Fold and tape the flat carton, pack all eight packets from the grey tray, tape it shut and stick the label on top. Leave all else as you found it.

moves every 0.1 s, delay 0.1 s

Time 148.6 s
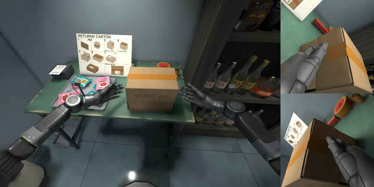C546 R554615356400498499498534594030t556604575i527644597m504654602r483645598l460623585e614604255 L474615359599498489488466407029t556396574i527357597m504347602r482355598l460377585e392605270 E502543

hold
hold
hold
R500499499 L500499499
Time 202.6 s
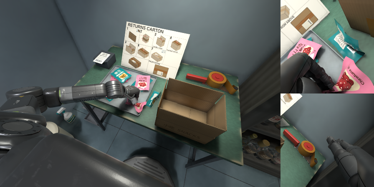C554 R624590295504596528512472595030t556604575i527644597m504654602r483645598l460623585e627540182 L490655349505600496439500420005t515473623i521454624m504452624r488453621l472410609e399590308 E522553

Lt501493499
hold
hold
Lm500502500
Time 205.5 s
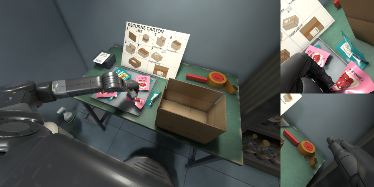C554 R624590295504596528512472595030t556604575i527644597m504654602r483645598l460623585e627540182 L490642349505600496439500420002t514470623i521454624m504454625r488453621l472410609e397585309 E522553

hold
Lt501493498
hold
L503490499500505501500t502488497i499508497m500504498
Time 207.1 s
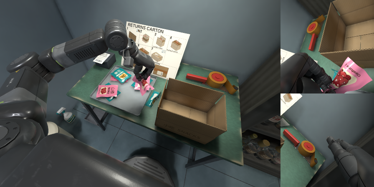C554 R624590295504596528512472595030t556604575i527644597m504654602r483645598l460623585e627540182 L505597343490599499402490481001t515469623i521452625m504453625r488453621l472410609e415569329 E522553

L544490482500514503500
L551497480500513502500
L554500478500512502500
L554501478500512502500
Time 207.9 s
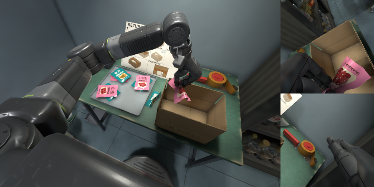C554 R624590295504596528513472595030t556604575i527644597m504654602r483645598l460623585e627540182 L543594328482598503403482516001t516469623i521452625m504454625r488453621l472410609e455568337 E522553

L550503480501512501500e554493488
L543509482500510501500
L533517486500508500500
L520528491500505500500
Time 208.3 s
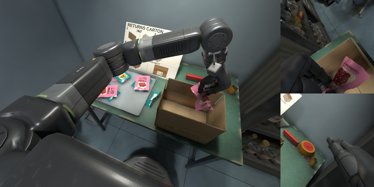C554 R624590296504596528512472595030t556604575i527644597m504654602r483645598l460623585e627540182 L564597320481598507407479532001t516469623i521452625m504454625r488453621l472410609e477565332 E522553

L509537496
L502544499
L499546500
L498546500
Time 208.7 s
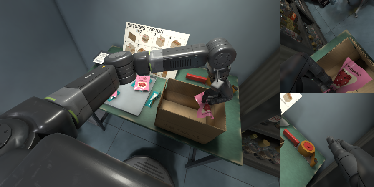C554 R623590296503596528512472595030t556604575i527644597m504654602r483645598l460623585e627541182 L570614317480598507409479536001t516469623i521452625m504454625r488453621l472410609e481575328 E522553

L499546500
L499546500e499520493
L499546500
L499546500
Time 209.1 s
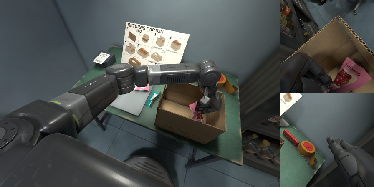C554 R623590296503596528512472595030t556604575i527644597m504654602r483645598l460623585e627540182 L570630317480598507409479536001t516469623i521452625m504454625r488453621l472410609e481582326 E522553

L499545499
L499536500t500491497i500506497m500500499r499497501
L499518500t499505500i501488502m499483502r498481503
L500503500t499520502i501470503m500463503r498465502
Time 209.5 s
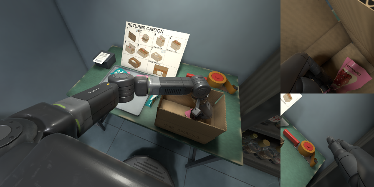C554 R623590295503596528512472595030t556604575i527644597m504654602r483645598l460623585e627540182 L569649317480598507409479536001t516469623i521452625m504454625r488452621l472410609e481589321 E522553

Lt499526502i500463501m500462501r498464500
Lt500522501i499472499m501475499r500480499l501500500
Lt500511499i499485497m501489497r501494499
Li500495499r502496499
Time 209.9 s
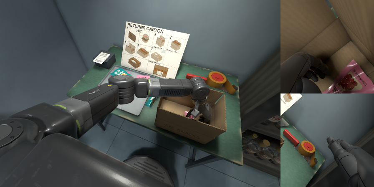C554 R623590296503596528512472595030t556604575i527644597m504654602r483645598l460623585e627540182 L570650317481598508409479536060t515491625i521417627m504415627r485416623l472410609e481590321 E522553

Lt500501500
Lr501496499
hold
L499492499m499499500
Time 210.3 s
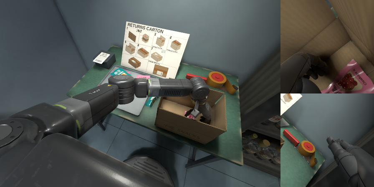C554 R623590296503596528512472595030t556604575i527644597m504654602r483645598l460623585e627540182 L570650318481598508409479536068t515495624i521412626m504412625r487412622l472410609e481590321 E522553

L499481499
L499471500
L499468501
L499468500
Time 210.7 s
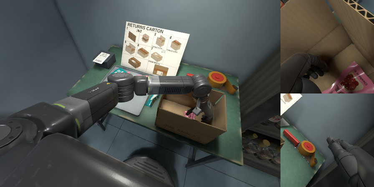C554 R623590296503596528512472595030t556604575i527644597m504654602r483645598l460623585e627540182 L569643317481598508409479536068t515495625i521412626m504412625r488411622l472410609e480588323 E522553

L499468500e502483508
L499475500
L499487500
hold
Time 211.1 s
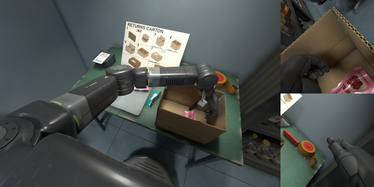C554 R623590295503596528512472595030t556604575i527644597m504654602r483645598l460623585e627540182 L570631318481598508409479536069t515495625i521412626m503411625r488411622l472410609e480582326 E522553

hold
L499499500
hold
hold
L499476500t500498500i500502500m501503501r500502500l500502500
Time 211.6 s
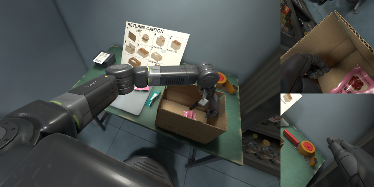C554 R623590295503596528512472595030t556604575i527644597m504654602r483645598l460623585e627540182 L570631317481598507409479536069t515495625i521412626m503411625r488411622l472410609e480581326 E522553

L498454500t500492500i500507500m501508501r500508500l500508500
L498442500t500489500i500511500m500512500r500512500l500512500
L494447501500500499500t500489500i500510500m500507500r500510500l500505500
L486455506499501497500t500497500i500505500m500506500r500505500l500504500
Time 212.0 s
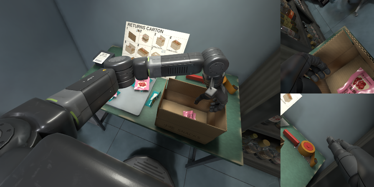C554 R623590295503596528512472595030t556604575i527644597m504654602r483645598l460623585e627540182 L569614318481598508409480536052t515487625i521420626m504421626r488420622l472420609e481575328 E522553

L476466512497501495500t500497500i500503500m500503500r500502500
L464481518496501493500t500500499m500501500e459501513
L454491523495502491500t500493499i500505499m500502499e446509511
L448497526495502489500t500499500i500501500m500501500e438515507
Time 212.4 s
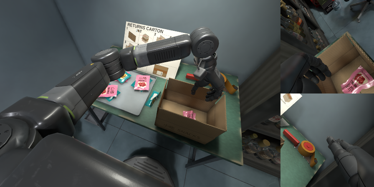C554 R623590296503596528512472595030t556604575i527644597m504654602r483645598l460623585e627540182 L556602324491600504408491538043t515483624i521425626m504424625r488424622l472422609e464572334 E522553

L447499527494502489500t500499501i500499500
L446500527494502489500t500501500i500498500
L447499526494502489500
L447500526494502489500
